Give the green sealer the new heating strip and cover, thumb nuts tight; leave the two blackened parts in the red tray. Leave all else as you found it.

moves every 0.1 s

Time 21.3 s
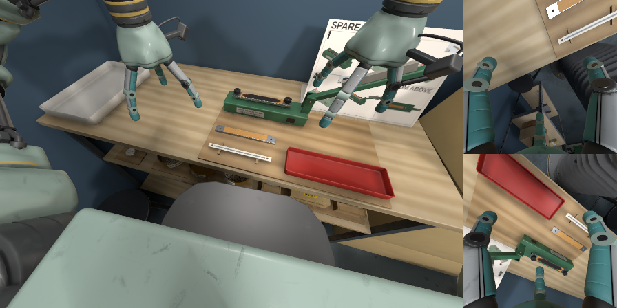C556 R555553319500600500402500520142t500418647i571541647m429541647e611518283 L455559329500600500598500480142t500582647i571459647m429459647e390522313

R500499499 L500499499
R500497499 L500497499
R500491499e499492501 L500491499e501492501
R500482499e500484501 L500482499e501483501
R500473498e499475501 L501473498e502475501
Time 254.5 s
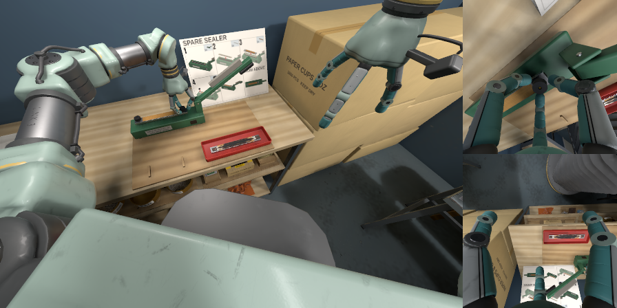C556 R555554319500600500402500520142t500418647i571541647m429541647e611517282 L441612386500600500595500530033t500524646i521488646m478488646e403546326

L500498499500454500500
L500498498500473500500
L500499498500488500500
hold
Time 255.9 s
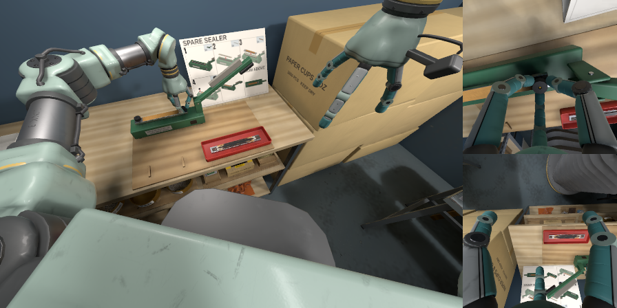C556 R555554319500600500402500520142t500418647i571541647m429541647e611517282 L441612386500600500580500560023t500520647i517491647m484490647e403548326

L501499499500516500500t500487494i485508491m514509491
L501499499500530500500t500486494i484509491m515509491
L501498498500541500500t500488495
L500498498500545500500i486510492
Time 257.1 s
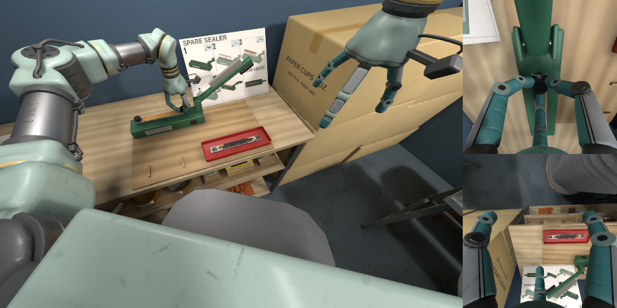C556 R555554319500600500402500520142t500418647i571541647m429541647e611517282 L441612386500600500569500427020t500518646i515490646m484492646e404543326

L500498498501546500500
L500498498501546500500
L500498498500546500500i488512492m517506492
L500498498500543500500
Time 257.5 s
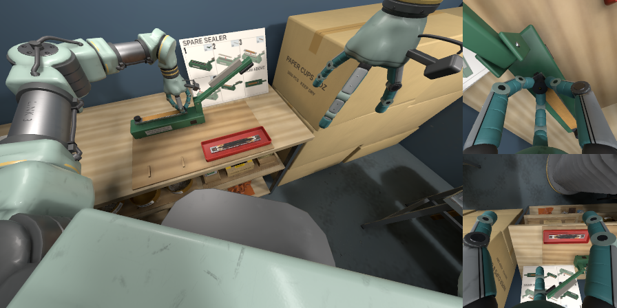C556 R555554319500600500402500520142t500418647i571541647m429541647e611517282 L441612386500600500520500402020t500518646i514489646m483493646e404542326

L500498498500530500500
L500498498500516500500i489514492m518504492
hold
hold
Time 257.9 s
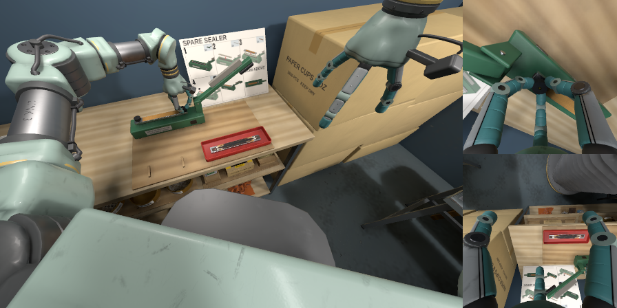C556 R555554319500600500402500520142t500418647i571541647m429541647e611517282 L441612385500600500501500400020t500518646i514489646m483493646e404541326

Li490516492m518502492
Lt500491496i492512494m513504494
Lt500497499i497504498m505501498
Lt500501500i500499500m499500500
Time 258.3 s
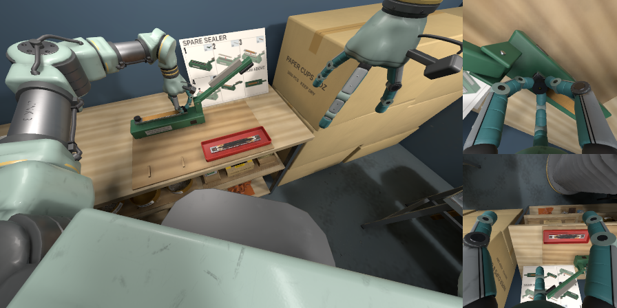C556 R555554319500600500402500520142t500418647i571541647m429541647e611517282 L441612385500600500501500400021t500518646i514488646m482493646e404541326

Lt500502500i502499500m498499500
L500498499t500503500i503499500m498498500
Lt500504500i504499500m497497500
L501496499501498500500t500507500i508498500m495495500
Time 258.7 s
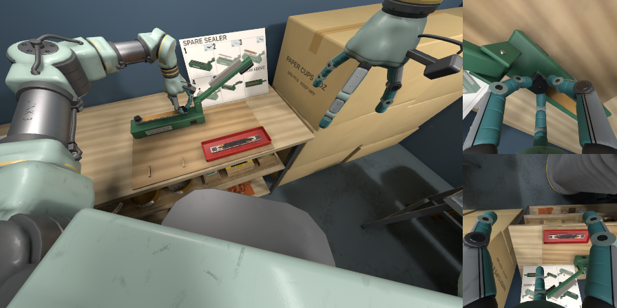C556 R555554319500600500402500520142t500418647i571541647m429541647e611517282 L441612386500600500500500400029t500522646i518486646m480491646e404541326

L501487498501489500500i507499500m496495500
L501476498500478500500t500504500
L501462495500464500500i503500500
L503453490500454500500
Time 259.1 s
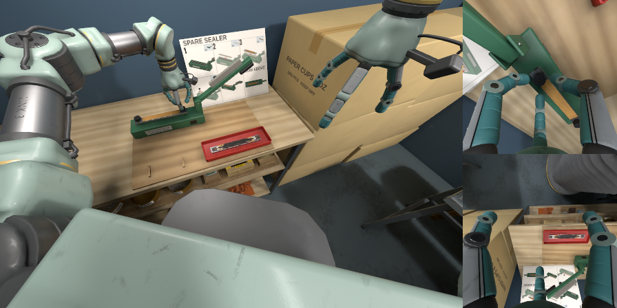C556 R555554319500600500402500520142t500418647i571541647m429541647e611517282 L441604385500600500530500405039t500527646i524486646m476487646e404538325

L507450478500449501500
L511452467500449500500
L515457458499452500500
L515460456500456500500e487486489
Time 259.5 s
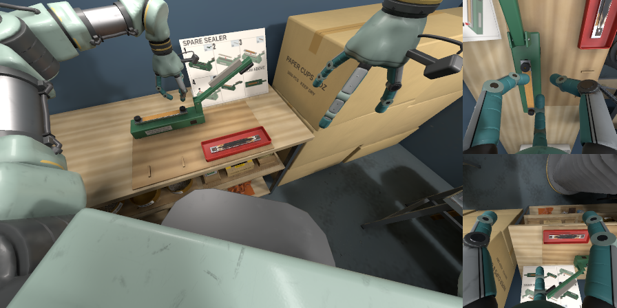C556 R555554319500600500402500520142t500418647i571541647m429541647e611517282 L445588374500600501579500438039t500527646i524486646m476487646e399530321

L513468462499465500500e492491493
L510476472500474500500
L506486483499484500500
L503493491
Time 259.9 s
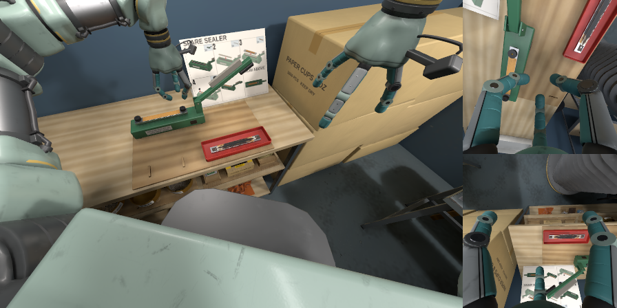C556 R555554319500600500402500520142t500418647i571541647m429541647e611517283 L448580365500600500593500464039t500527646i524486646m476487646e395527318

L501496496500497500500
L501498497500499500500
hold
hold
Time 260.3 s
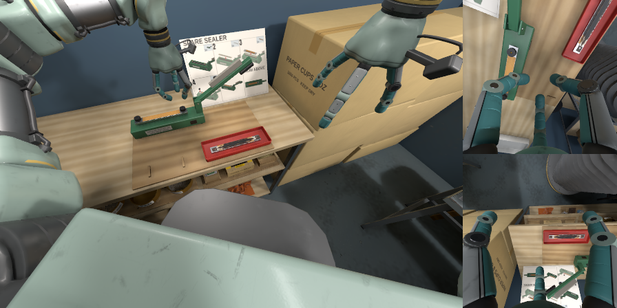C556 R555554319500600500402500520142t500418647i571541647m429541647e611517282 L448580365500600500594500466039t500527646i524486646m476487646e395527318

hold
hold
hold
hold
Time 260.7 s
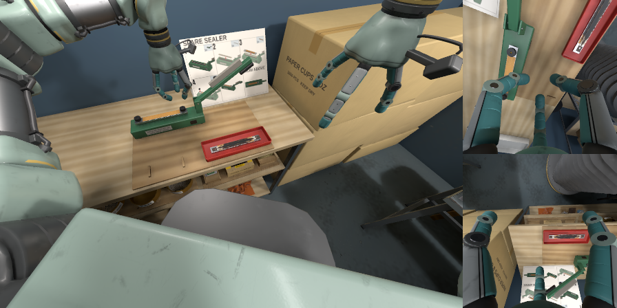C556 R555554319500600500402500520142t500418647i571541647m429541647e611517282 L448580365500600500594500466039t500527646i524486646m476487646e395527318

hold
hold
hold
hold
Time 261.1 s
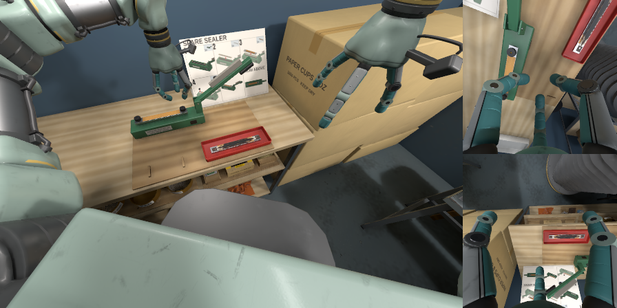C556 R555554319500600500402500520142t500418647i571541647m429541647e611517282 L448580365500600500594500466039t500527646i524486646m476487646e395527318

done
